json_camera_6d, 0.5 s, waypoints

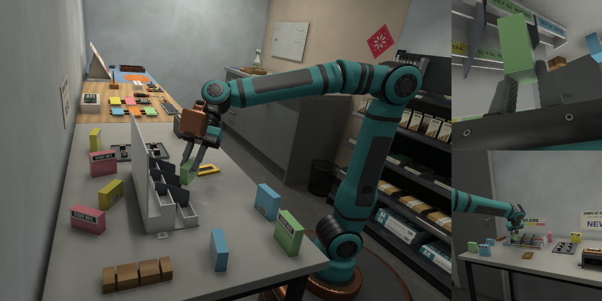R -99 40 773, -32 89 -32, 94 25 -25, 24. Base. Camera 453, 11 -92 -38
{"arm": {"position": [-0.099, 0.040, 0.773], "rotation": [0.146, 0.385, 0.911, 0.936, 0.245, -0.254], "gripper": 0.024}, "base": [0.000, 0.000, 0.000]}

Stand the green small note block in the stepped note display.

{"arm": {"position": [-0.111, 0.035, 0.756], "rotation": [-0.141, 0.318, 0.938, 0.989, 0.098, 0.115], "gripper": 0.019}, "base": [0.000, 0.000, 0.000]}
